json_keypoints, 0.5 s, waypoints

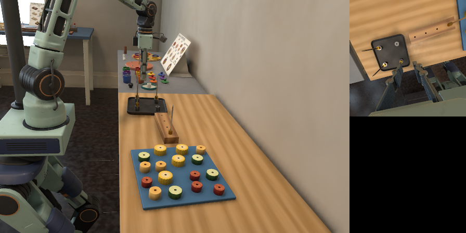R 386 298 207, 0 0 -100, -1 -100 0, 36. Base. Camera 278 -940 578, 20 89 -42, 98 -17 9
{"arm": {"points": [385.8, 297.2, 327.0, 386.1, 325.8, 207.1, 385.8, 269.8, 206.9]}, "base": [0.0, 0.0, 0.000]}

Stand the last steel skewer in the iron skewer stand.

{"arm": {"points": [463.5, 112.1, 329.4, 463.4, 140.1, 209.4, 463.0, 84.1, 209.4]}, "base": [0.0, -0.1, 0.000]}
